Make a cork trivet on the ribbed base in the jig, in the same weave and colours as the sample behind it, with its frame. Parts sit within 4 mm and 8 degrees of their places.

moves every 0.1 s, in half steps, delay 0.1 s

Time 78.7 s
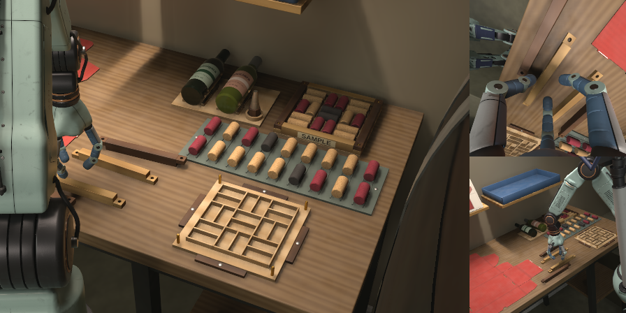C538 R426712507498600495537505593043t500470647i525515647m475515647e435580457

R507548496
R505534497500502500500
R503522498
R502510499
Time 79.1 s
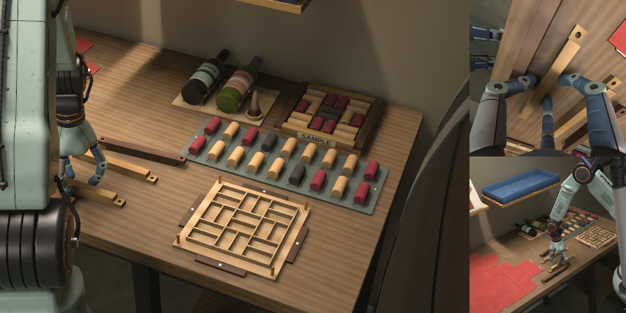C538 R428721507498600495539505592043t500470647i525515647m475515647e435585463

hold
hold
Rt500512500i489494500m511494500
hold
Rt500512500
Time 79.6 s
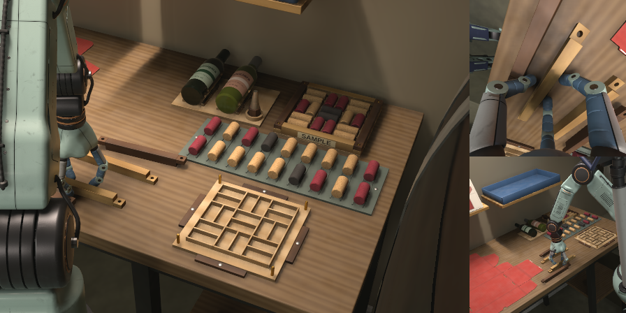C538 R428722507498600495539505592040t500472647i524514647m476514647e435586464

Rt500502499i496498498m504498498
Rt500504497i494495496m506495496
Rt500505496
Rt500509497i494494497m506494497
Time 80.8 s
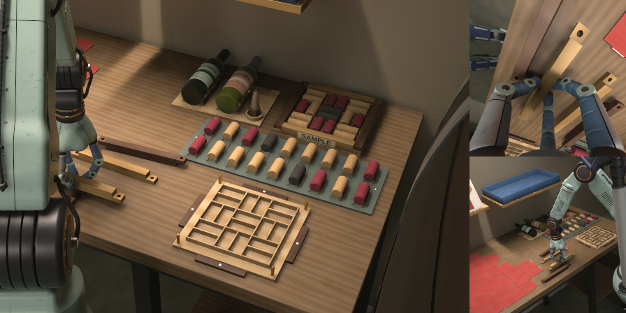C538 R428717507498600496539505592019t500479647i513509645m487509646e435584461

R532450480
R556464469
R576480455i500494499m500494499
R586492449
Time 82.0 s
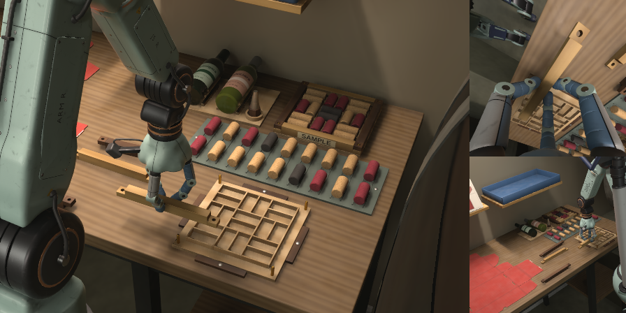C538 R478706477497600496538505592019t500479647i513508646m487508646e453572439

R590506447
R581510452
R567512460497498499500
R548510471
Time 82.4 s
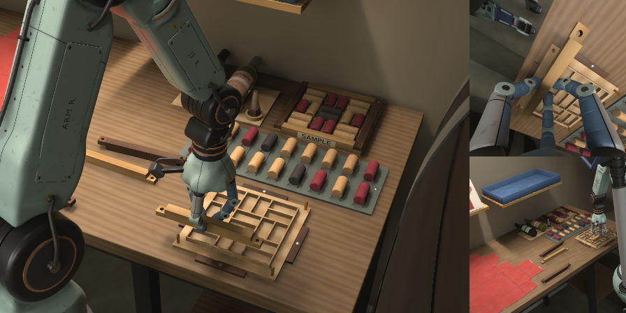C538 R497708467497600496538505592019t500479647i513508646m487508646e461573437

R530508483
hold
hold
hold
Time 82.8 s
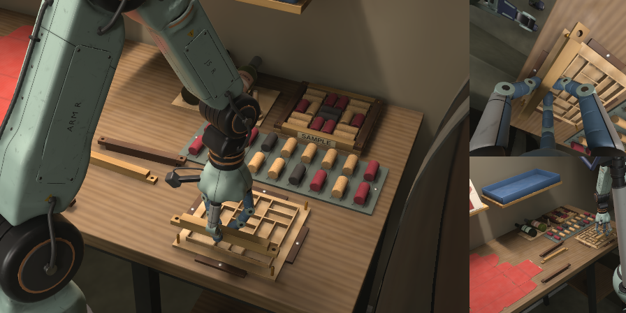C538 R502709464498600495537505593019t500479647i513508646m487508646e466575437

R495504503499504498500
R492508507498506497500
R494512506
R499514503
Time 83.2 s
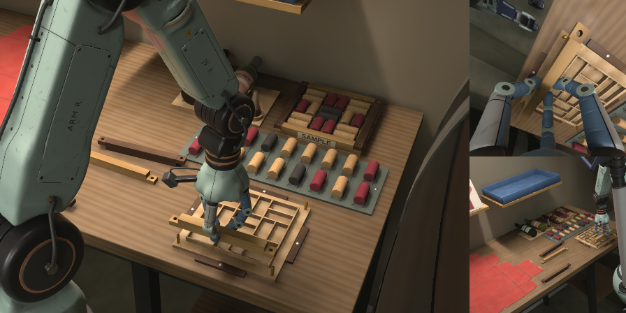C538 R501710464499600494540506591019t500479647i513508646m487508646e465575438

R500518500
R500522500t500507497i500496499m500496499
R500518500t500502499i500499500m500499500
R500508500t500499500i501501500m499501500
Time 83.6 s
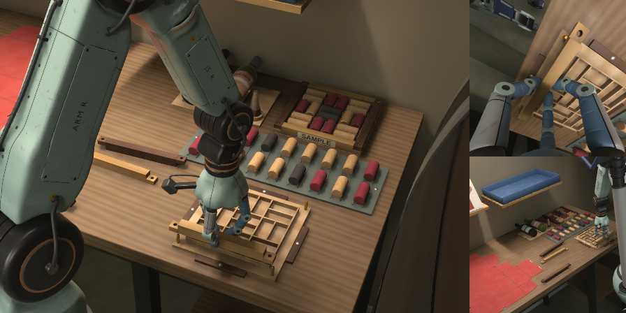C538 R501715464499600494540506591019t500479647i513508646m487508646e468577441

R500502500t500497500i503502500m497501500
Rt500495500i505502500m495502500
Rt500493499i509504500m490505500
Rt500497500i508503501m492504501
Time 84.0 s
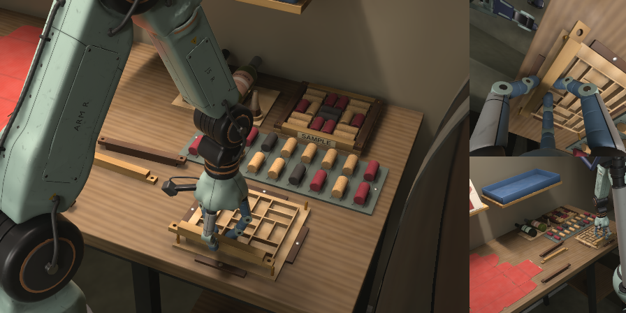C538 R501715464499600494540506591027t500474647i516510646m484510646e468577441

hold
hold
Rt500501500
hold
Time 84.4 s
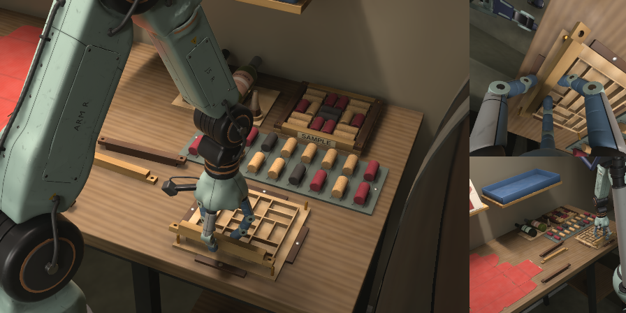C538 R501715464499600494540506591038t500472647i523513647m477514647e468577441

R501502502496500505500t500498500i503502500m497501500
R502504503486500512500
R503506505478500517500
R505506504479500516500
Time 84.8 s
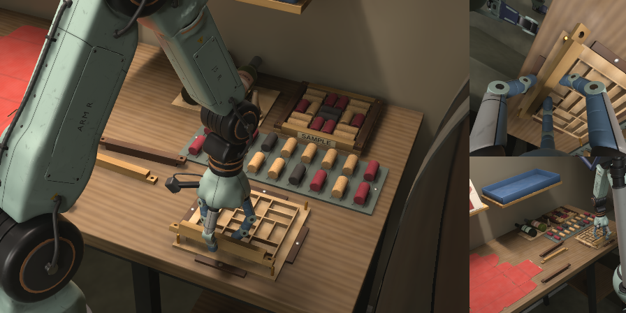C538 R501716465493599487539514591042t500471647i525515647m475514647e470579443

R504504503485500513500
hold
hold
hold
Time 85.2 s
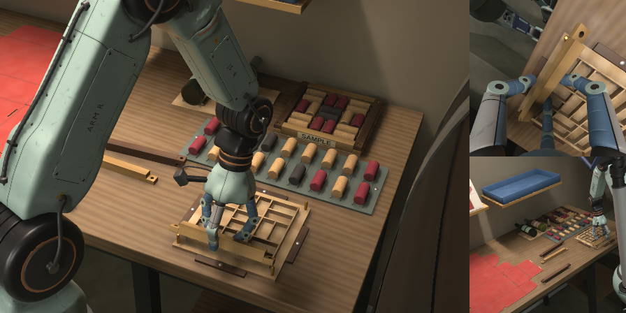C538 R501716465486596478538526589044t500470647i526515647m474515647e474584448

Rt500511500i492495500m509495500
Rt500513500i490494500m511494500
Ri489494500m511494500
Ri495497499m506497499
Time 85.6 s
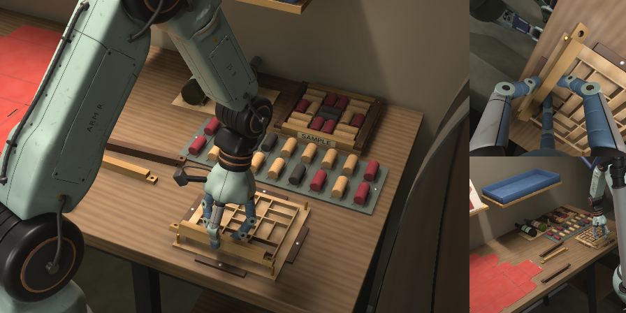C538 R501716465486597478538526589027t500480647i519512647m481511647e474584448

Rt500504499i499498499m502498499
Rt500508497i496496497m505495497
Rt500510495i493494496m507493495
Rm507493496
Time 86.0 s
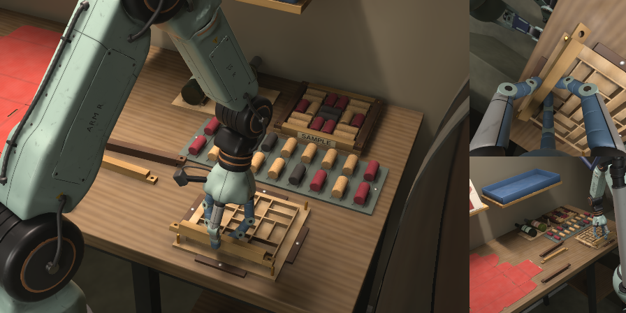C538 R501716465486597478538526589022t500481648i516511646m485510647e474584448

Rt500509496i495494497
Ri497494498m504493497
hold
Ri499493498m502493498
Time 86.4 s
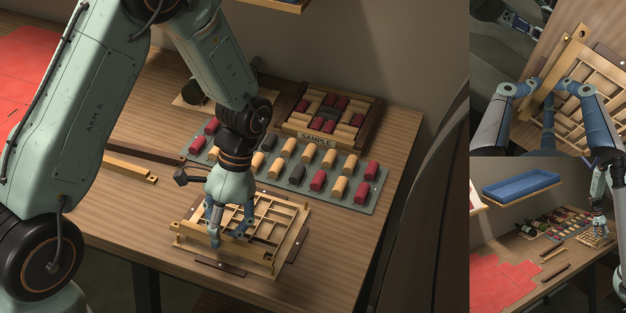C538 R501716465486597478538526589019t500481647i514510645m487510646e474584448

hold
R500498500
R500492500i495495497m505495497
R500486500
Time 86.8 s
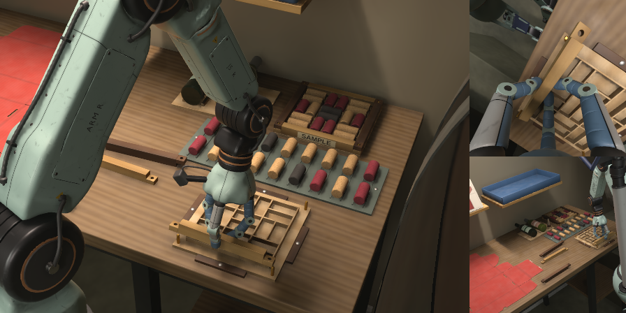C538 R501716465486597478538526589019t500481647i514510645m487510646e474583448

R500478500
R500478496503500498500
R501486486515500489500
R502496478521500484500i498495498m503494498
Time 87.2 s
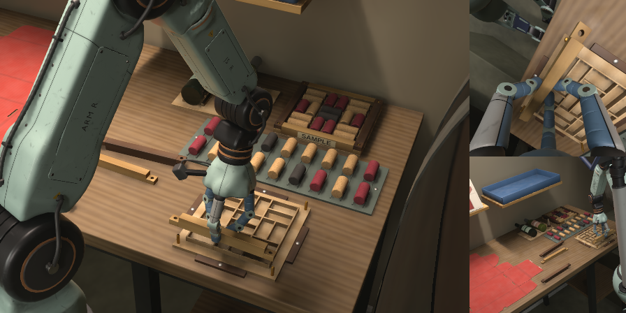C538 R501712464488597481538523590018t500481647i512510645m488510645e472581445

R502498478521500484500
R503500485516502488500
R503506494
R502510499502500499500
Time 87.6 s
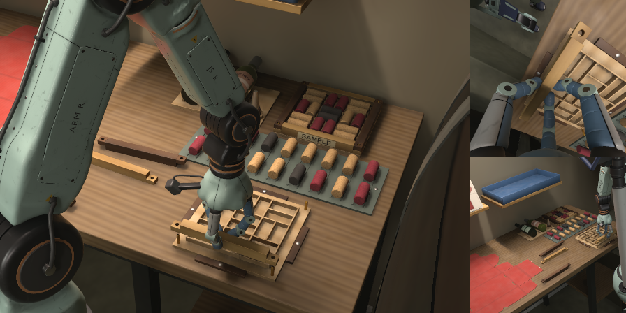C538 R502712461498600495540506591018t500481647i512510644m489510645e468576438

hold
Ri498494499m502493498
hold
hold
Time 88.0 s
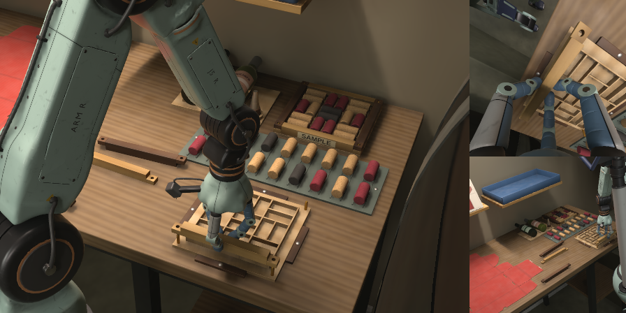C538 R502713461498600495540506591018t500481647i513510645m488510645e468576438

R500506500497500499500i497495498m504495498
R501512497496500500500
R501512497496500500500
R502512499
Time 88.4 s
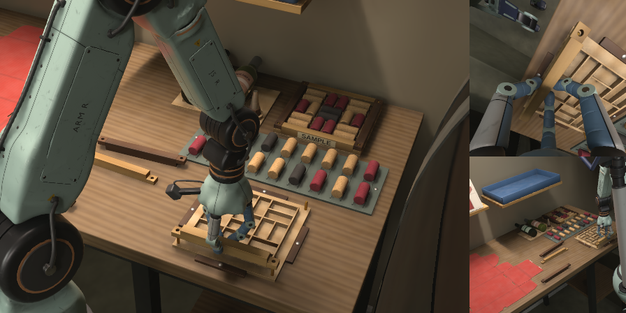C538 R502715460497600493540508591018t500481647i512510645m489510645e469577439

R500518500
R500522500t500507497i498496498m502496498
R500516500t500502499i499499499m501499499
R500506500t500499500i501500500m499501500
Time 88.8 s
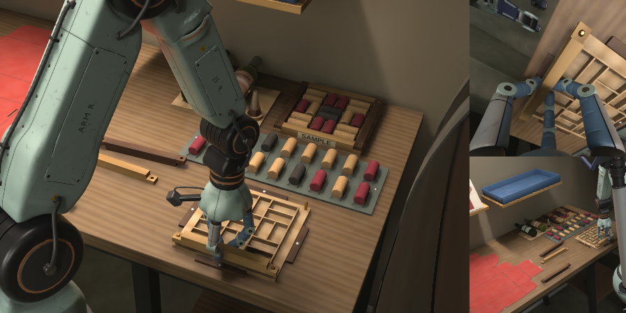C538 R502719460498600492541508591017t500480647i512510645m489510645e472579442

Rt500497500i503502501m497502501
Rt500496500i505503501m495503501
Rt500492499i512505502m488505502
Rt500495499i514505502m485505502
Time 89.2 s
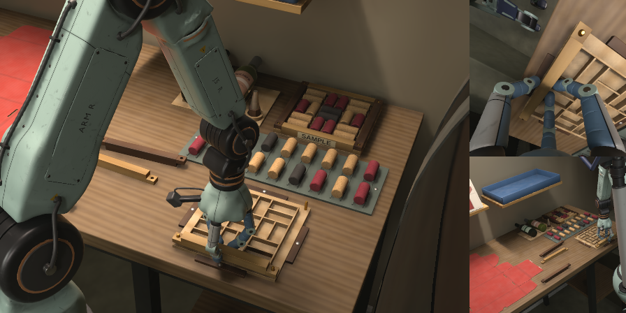C538 R502719460498600492541508591022t500476648i513511644m488511644e472579442

Ri515505502m485504502
R500502500t500497500i516506503m484505502
R500490500t500498500i514506503m487505502
R498476501i513506503m493503501
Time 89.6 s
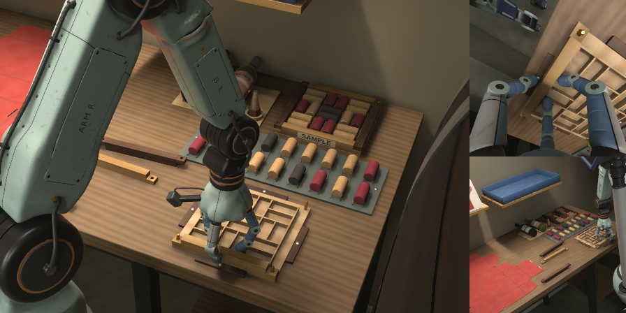C538 R503718460498600492540508591044t500471647i525514645m472515646e472579442

R492468509i503501501m503499500
R481468520i494498500m506498500
R464476541502502499500i492497499
R448486562i493497499
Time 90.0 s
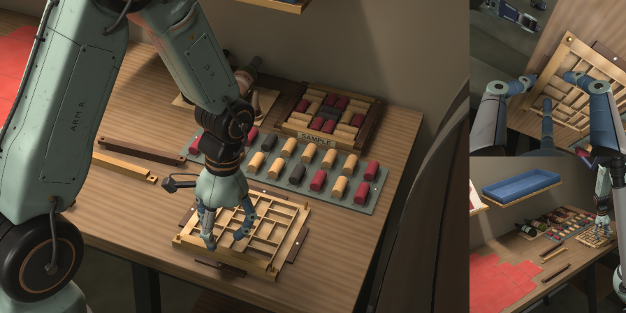C538 R499712464498600493541508591049t500470647i531517648m472516647e467576439

R437492575501500502500
R429496581501500502500
R425500583
R425500583
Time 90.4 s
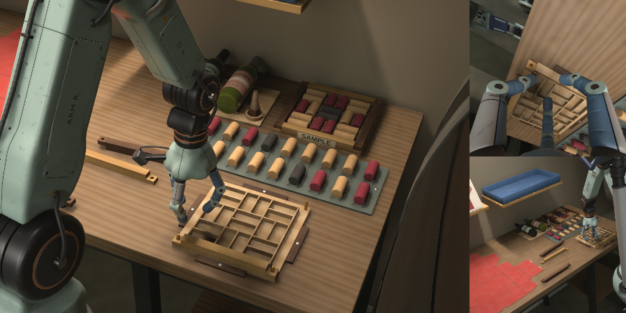C538 R485710480498600493541507591045t500470647i526515647m473515647e460576444

R426500585
R426502585503502501500
R425502583
R425502583
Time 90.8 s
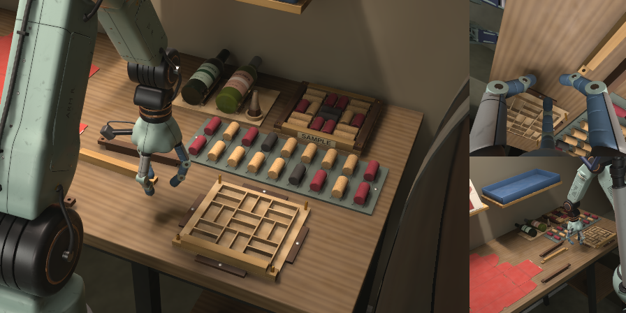C538 R468710498499600493542507591044t500470647i526515647m473515647e453579452

R426504585504500503500
R428508584
R433512577
R440514568
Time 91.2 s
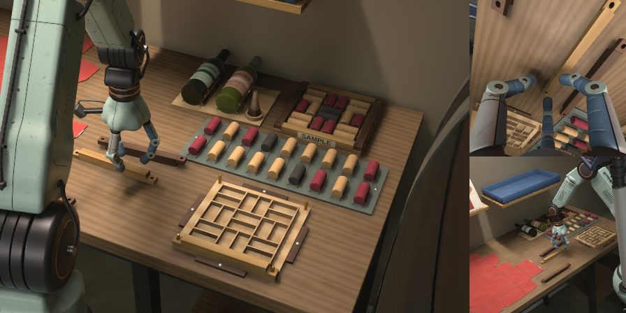C538 R452711516498600494542506591044t500470647i526515647m473515647e447584461

R455516551
R470516533503502501500
R487510517
hold
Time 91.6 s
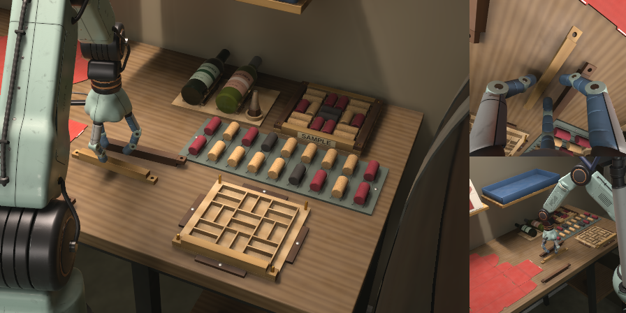C538 R442715526498600495543505590044t500470647i526515647m473515647e442590468

hold
hold
hold
R502518499
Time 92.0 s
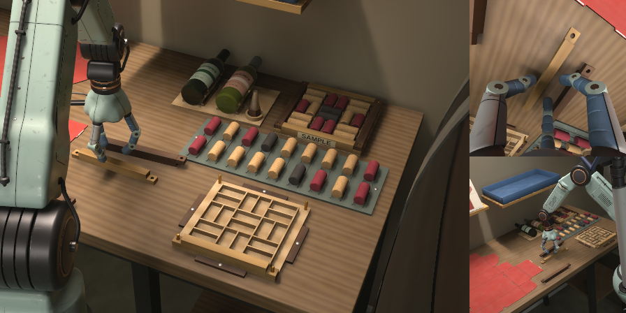C538 R442715526498600495543505590044t500470647i526515647m473515647e442591469

R503534496
R501534497
R502526499
R502514499
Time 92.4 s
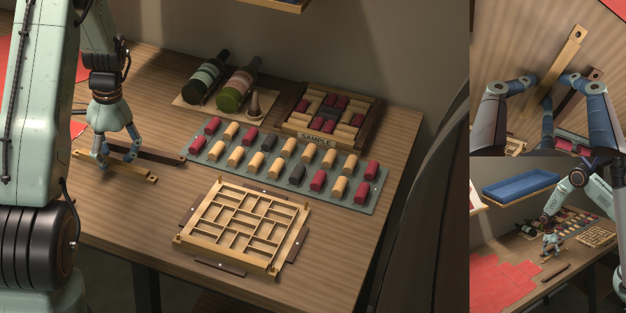C538 R443721526498600495543505590044t500470647i526515647m473515647e442593471

hold
hold
Rt500506500i495497500m506497500
Rt500512500i489494500m511494500
Rt500512500i489494500m511493500
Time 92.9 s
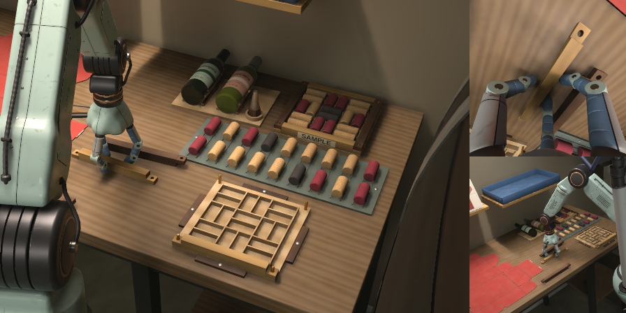C538 R443722526498600496543505590042t500471647i525515647m474515647e442594472

Rt500503499i497498499m504498499
Rt500505497i494496496m506496496
Rt500507496i494495495m507495495
Ri493495497
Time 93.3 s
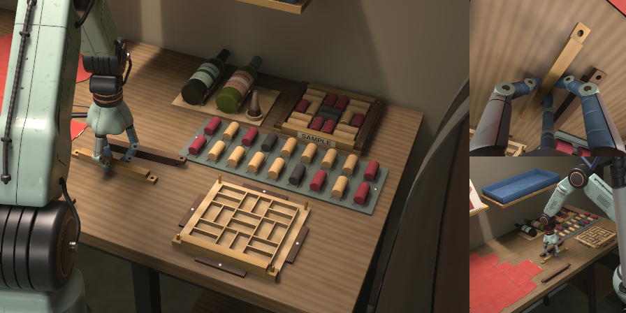C538 R443722526498600496543505590025t500479646i517511646m483511646e442594472

Ri496496498
Ri496496499
Rm503496499
hold
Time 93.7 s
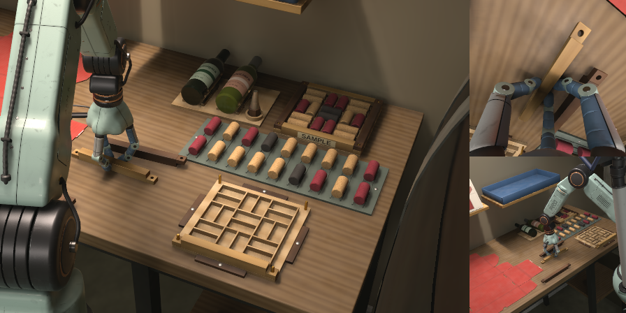C538 R443722526498600496543505590019t500480646i513510644m487510644e442594472

R500496500
R500482500
R502464499
R510456497
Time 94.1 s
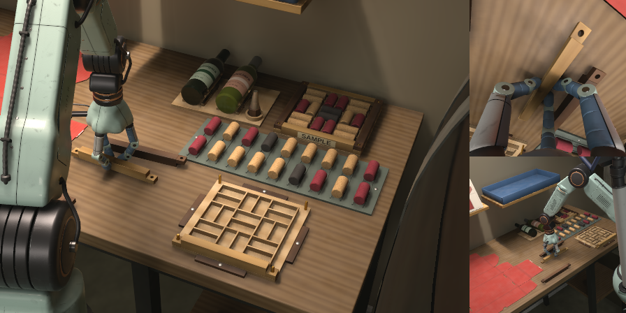C538 R443720526498600496543505590019t500480646i512510645m487509645e442593471

R524456493
R548468487
R569482480
R585490475
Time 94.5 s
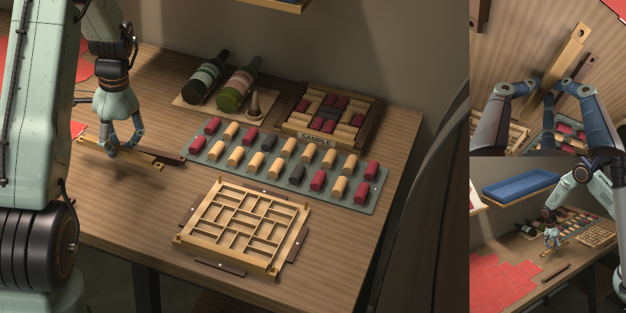C538 R449712524498600496543505590019t500480646i512510645m487509645e445588466

R594496472499498498500
R599498472i499495498
R599500472
R598500470
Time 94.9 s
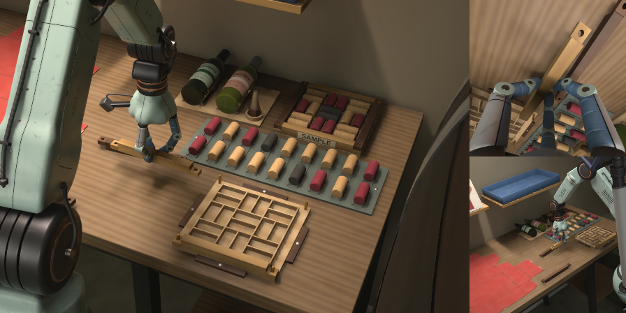C538 R469710519498600495542505591018t500480646i512510645m487509645e453587463

R598500470500498500500i498497499
R598500470
R598500470
R596502471
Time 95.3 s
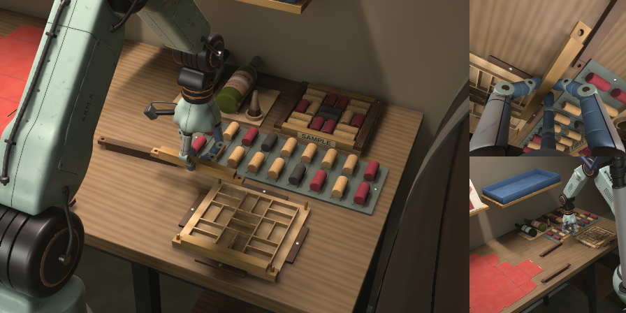C538 R491710513497600496541505591019t500480646i512510645m488510645e463588460

R594504472499498498500
R588508473
R579510476
R559510483
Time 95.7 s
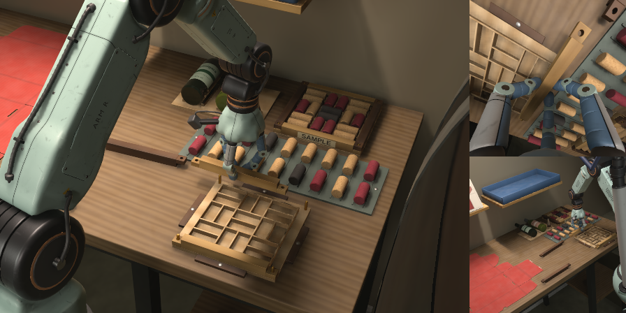C538 R512711507497600495540505591019t500480646i512510645m488510645e474591459

R540508489
R519506494
hold
hold
